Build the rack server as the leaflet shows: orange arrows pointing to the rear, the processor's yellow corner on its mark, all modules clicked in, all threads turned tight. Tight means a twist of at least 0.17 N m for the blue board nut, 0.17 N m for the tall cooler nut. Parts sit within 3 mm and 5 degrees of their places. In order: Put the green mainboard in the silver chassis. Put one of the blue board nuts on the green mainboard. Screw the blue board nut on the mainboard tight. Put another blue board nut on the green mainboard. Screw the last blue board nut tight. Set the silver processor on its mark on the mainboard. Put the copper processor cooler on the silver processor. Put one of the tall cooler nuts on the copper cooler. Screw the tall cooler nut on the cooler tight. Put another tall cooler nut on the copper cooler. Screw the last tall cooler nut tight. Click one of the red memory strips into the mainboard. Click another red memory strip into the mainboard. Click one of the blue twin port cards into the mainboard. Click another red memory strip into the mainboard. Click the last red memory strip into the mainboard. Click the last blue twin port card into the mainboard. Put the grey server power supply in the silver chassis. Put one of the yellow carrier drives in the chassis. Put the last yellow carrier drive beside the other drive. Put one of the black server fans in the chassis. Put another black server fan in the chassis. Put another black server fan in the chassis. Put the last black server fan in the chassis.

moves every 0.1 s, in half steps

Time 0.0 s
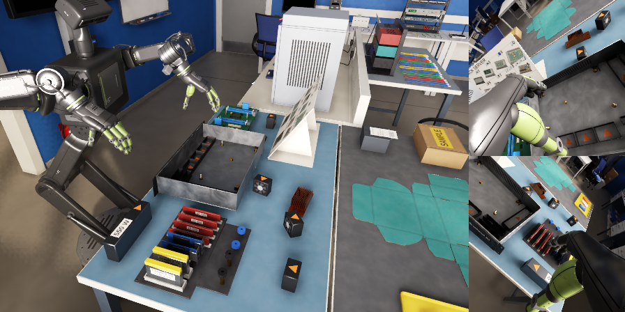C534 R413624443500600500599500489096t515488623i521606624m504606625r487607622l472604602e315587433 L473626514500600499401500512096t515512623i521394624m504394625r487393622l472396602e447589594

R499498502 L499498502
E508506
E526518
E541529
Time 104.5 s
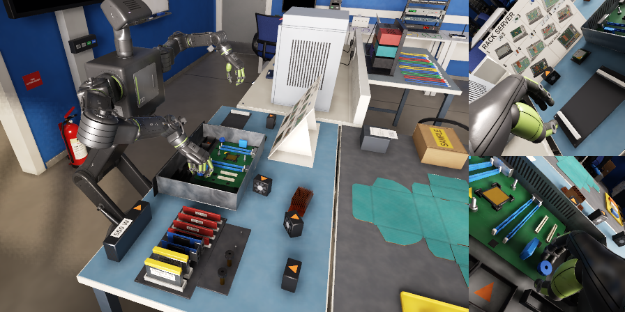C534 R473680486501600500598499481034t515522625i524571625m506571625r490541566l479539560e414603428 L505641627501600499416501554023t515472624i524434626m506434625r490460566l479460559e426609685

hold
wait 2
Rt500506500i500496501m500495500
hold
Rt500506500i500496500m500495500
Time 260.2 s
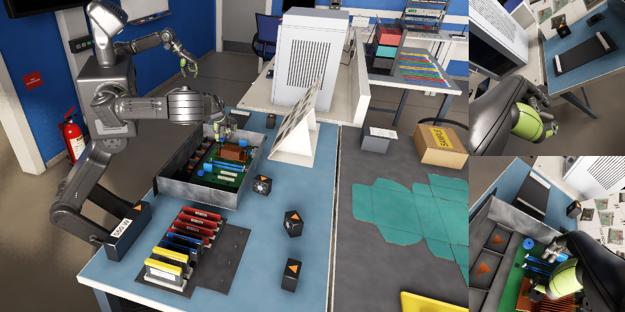C534 R493668531500600501548499588032t523528624i524574625m506575625r490540566l479539560e472591439 L446640645501600500400501504015t515474624i515432625m506457574r490460566l479461559e352618657

R532492485t488501500
R518490475t492496500
R503488468t498493500
R482498471
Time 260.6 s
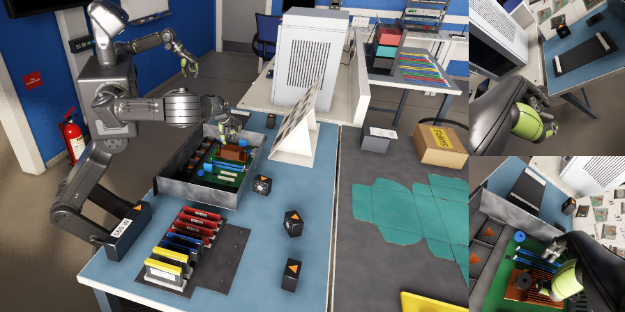C534 R497666526501600501548499588036t513523624i524574625m506575625r490540566l479539560e469591435 L447640645501600501400501505015t515474624i515432625m506457574r490460566l479461559e352618657

R469510481t502495501
R470512497e500516492
R475504511e506516501
R480498516
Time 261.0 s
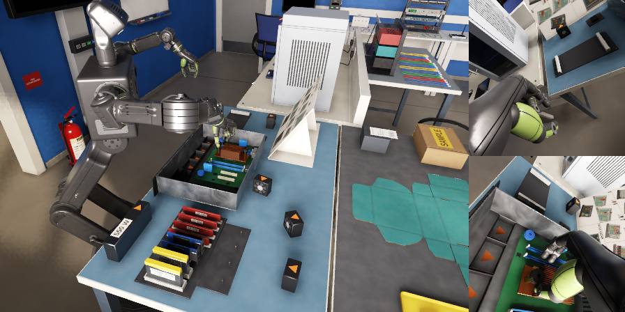C534 R491668526501600501548499588043t512516625i524574625m506575625r490540566l479539560e469594433 L447640645501600501400501504015t515474624i515432625m506457574r490460566l479461559e352618657

R482498518t503503500
R487498522t505505499
R495498523t506508499
R508496520t505511499
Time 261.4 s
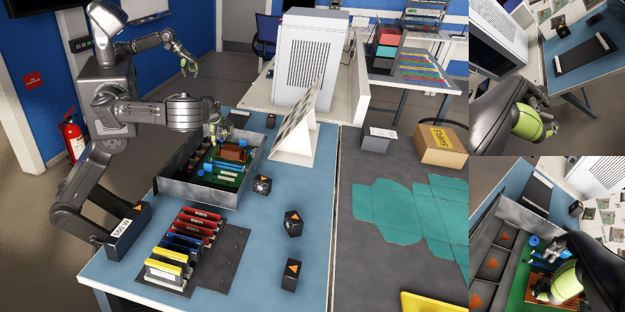C534 R489668530500600501548499588047t517513625i524574625m506575625r490540566l479539560e471594436 L446640645501600501400501504015t515474624i515432625m506457574r490460566l479461559e352618657

R520496513t502512499
R528496504t499513499
R533496497t495513499
R538492494t491514498
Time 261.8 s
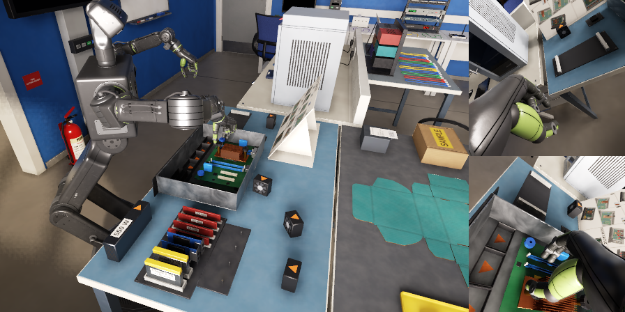C534 R492668531500600501548499587044t529515624i524574625m506575625r490540566l479539560e472594438 L446640645501600501400501504015t515474624i515432625m506457574r490460566l479461559e352618657

R539488490t490514498
R534488475t485512498
R523490460t481508499
R491504465t488498500
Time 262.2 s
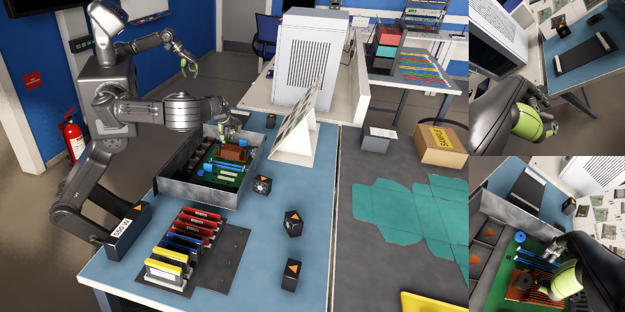C534 R497666526501600501549499587031t515528622i524574625m506575625r490540566l479539560e469594434 L447640645501600501400501505015t515474624i515432625m506457574r490460566l479461559e352618657

R472510479t497493502e491504486
R467508499t501492502e500498500
R472500514t502494501
R478498518t503497500
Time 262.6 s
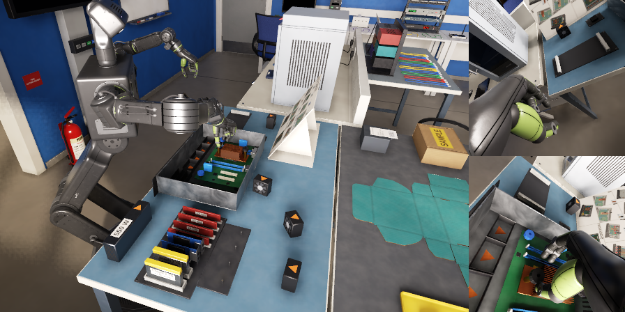C534 R491668526501600501548499588042t510517624i524574625m506575625r490540566l479539560e469594433 L447640645501600501400501504015t515474624i515432625m506457574r490460566l479461559e352618657

R480498518
R487498522t507503500
R495498523t509507500
R508496520t506510500
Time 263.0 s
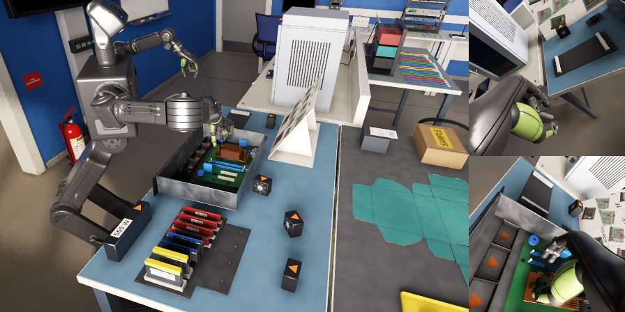C534 R489668530500600501548499588049t516510624i524574625m506575625r490540566l479539560e471594436 L447640644501600501400501505015t515474624i515432625m506457574r490460566l479461559e352618657

R517496516t506514500
R525498506t500514499
R533496497t497516499
R538492494t493518498
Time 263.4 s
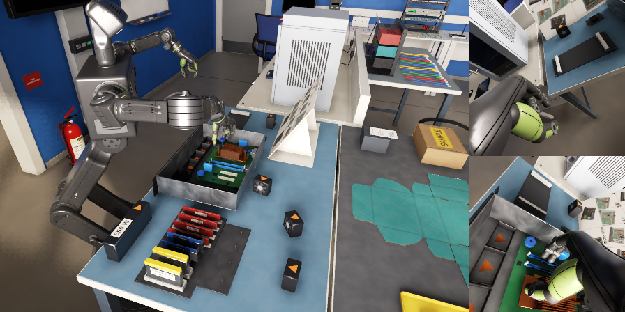C534 R492668530499600501548500588050t529509625i524574625m506575625r490540566l479539560e472594438 L446640645501600501400501504015t515474624i515432625m506457574r490460566l479461559e352618657

R539486492t488521498
R535476481t485523498
R529468470t482525498
R522482474t477526497e484488480
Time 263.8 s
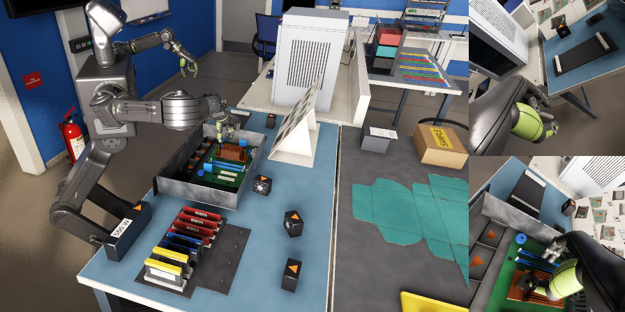C534 R496664526501600501549498587032t519527624i524574625m506575625r490540566l479539560e469593434 L446640645501600501400501504015t515474624i515432625m506457574r490460566l479461559e352618657

Rt487509498e495490497
R500498498t498492501
Rt503487502
Rt503489502
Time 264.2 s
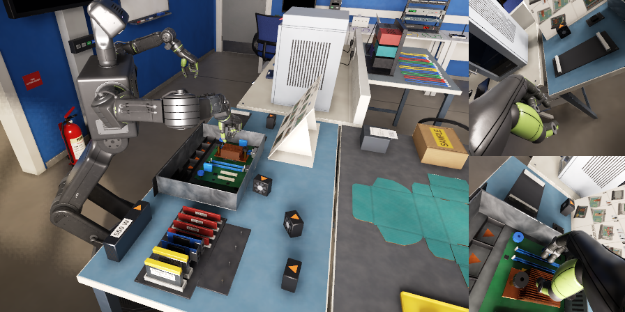C534 R497664526501600501548499588036t514523624i524574625m506575625r490540566l479539560e469591434 L447640645501600501400501504015t515474624i515432625m506457574r490460566l479461559e352618657

Rt502494501
R497500495500502500500t501502500i500499500
R492500492500508500500t501509499i500496500m500497500r500500499l500500499
R482500490500514500500t500503500i500499500m500499500r500499500l500501500
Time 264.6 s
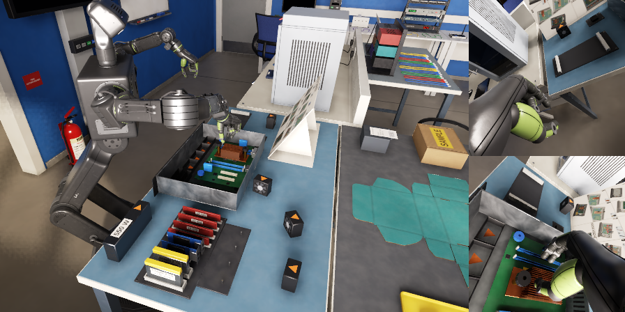C534 R496664525501600501552499586032t515525624i524572625m506573625r490540566l479539559e468591433 L447640645501600501400501504015t515474624i515432625m506457574r490460566l479461559e352618657

R472500488500522500500t500508498i500496499m500496499r500500498l500500499
R466500486500526500500t500496500i500499500m500498500r500500501l500500501
R468502487500524500500
R478508489500518500500t500495501i500501501m500500501r500500501
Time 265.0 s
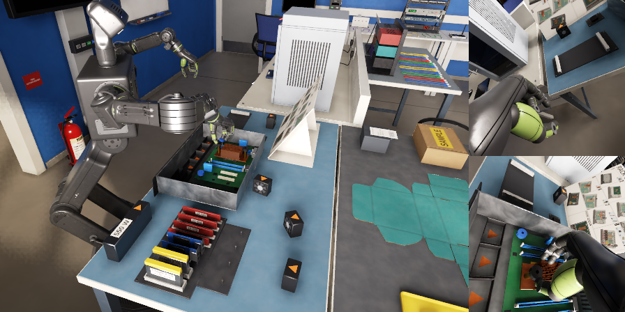C534 R490665523501600501566499575032t515524624i524571625m506571625r490540566l479539560e467593431 L447640645501600501400501504015t515474624i515432625m506457574r490460566l479461559e352618657

R489514494500510500500
R497516497
R498512500
R498508498
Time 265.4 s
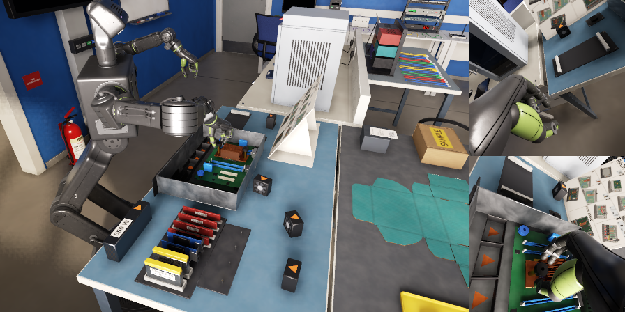C534 R489668523501600500568499573034t515523624i524571626m506571625r490540566l479539560e468595431 L447640645501600501400501504015t515474624i515432625m506457574r490460566l479461559e352618657

hold
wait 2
Rt500505500i500494500m500495500
hold
Ri500493500m500495500
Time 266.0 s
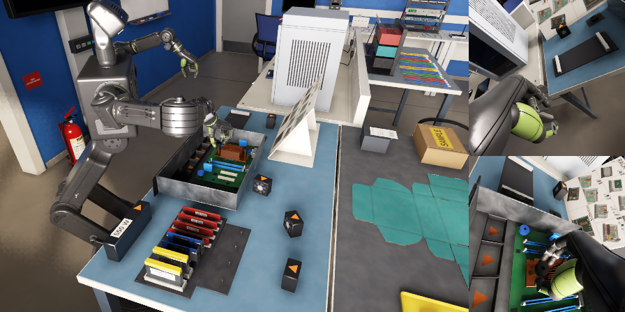C534 R489668523501600500568499574026t515526624i524567626m506568625r490540566l479539560e468596431 L447640645501600501400501504015t515474624i515432625m506457574r490460566l479461559e352618657

Rt500504501i500493500m500495500
Rt500503501i500493500m500495500
Rt500504500i500498499m500495500
Rt500501500m500495500
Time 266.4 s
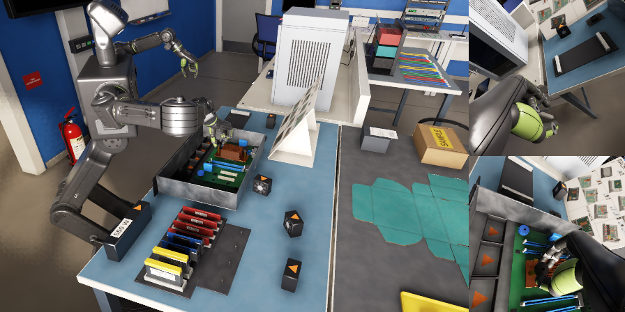C534 R489668523501600501568499573019t515529625i524563627m506562626r490540566l479539560e468596431 L447640645501600501400501504015t515474624i515432625m506457574r490460566l479461559e352618657

Rt500501499m500494500
Rt500508498i499493499m500497499l500500499
Rt502520494i498487497m500492496r500500497l500500497
Rt503530488i497483494m499487492l501500497
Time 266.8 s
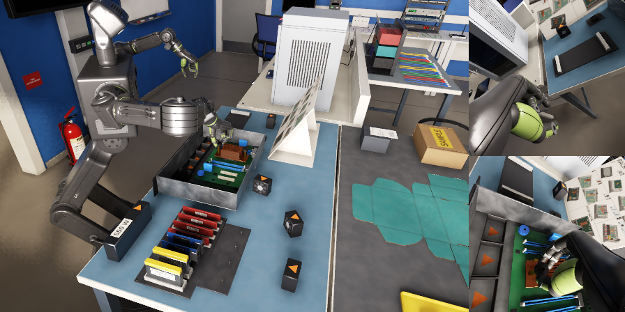C534 R489668523501600500568499574016t515531624i524562626m506560626r490540565l478539558e468596431 L447640645501600501400501504015t515474624i515432625m506457574r490460566l479461559e352618657

R497498497t504532486i497482493m499486492r500500497
Rt504532487i497482493r500500497l501501497
Rt505531487r500500497
R498498498500504500500r500500497
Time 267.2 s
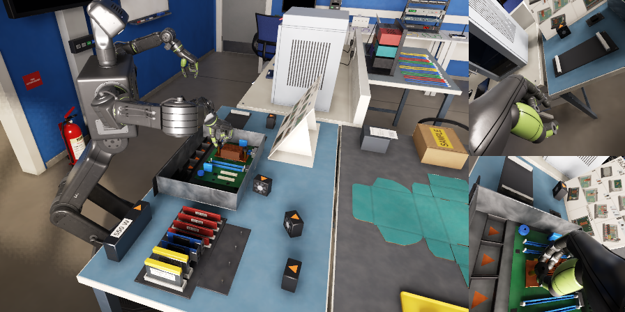C534 R489668523501600501568499573014t514532624i525562626m506560625r490540561l479540555e468596431 L447640645501600501400501504015t515474624i515432625m506457574r490460566l479461559e352618657

R498498498500508500500i496482493r500500497l500500498
R496498499500520500500e508498512
R496498499500540500500r500501497l500500498
R497498497500556500500
